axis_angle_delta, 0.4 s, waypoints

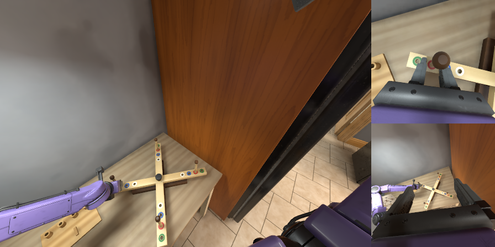R 344 -275 1607, 67 42 -61, 43 -89 -15, 94. L 528 224 907, 56 -3 -83, -4 -100 1, 31. Base. Camera 132 -26 1565, 74 -24 -63, -31 -95 0

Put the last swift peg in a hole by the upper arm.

right position: 0.0 0.0 0.0; rotation: -0.37 0.36 -0.86 0.5
left position: -0.7 0.0 0.4; gripper: 3.2
base: 0.0 0.0 -0.1
